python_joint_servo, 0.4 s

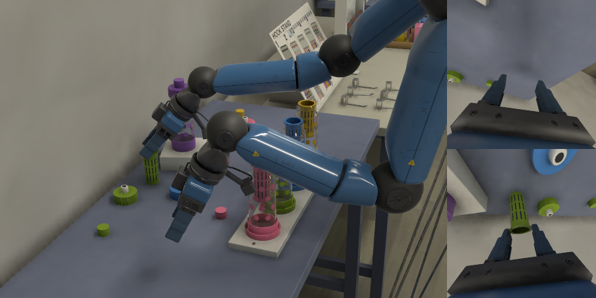R joints -21 43 44 0 -45 0, 765 48 99, 61 24 -75, -36 93 0, 44. L joints 17 4 112 0 -89 0, 527 354 114, 44 14 -89, -29 96 0, 62. Torso joints 681. Base. Camera 2 1284 793, 37 -82 -44, -92 -39 -4
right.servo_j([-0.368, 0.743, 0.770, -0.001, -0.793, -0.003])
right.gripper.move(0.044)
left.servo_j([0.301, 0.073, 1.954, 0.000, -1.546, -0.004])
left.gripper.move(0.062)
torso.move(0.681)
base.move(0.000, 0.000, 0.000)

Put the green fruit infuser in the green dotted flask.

right.servo_j([-0.402, 0.636, 1.101, -0.008, -1.017, 0.008])
right.gripper.move(0.034)
left.servo_j([0.301, 0.072, 1.955, 0.000, -1.546, -0.004])
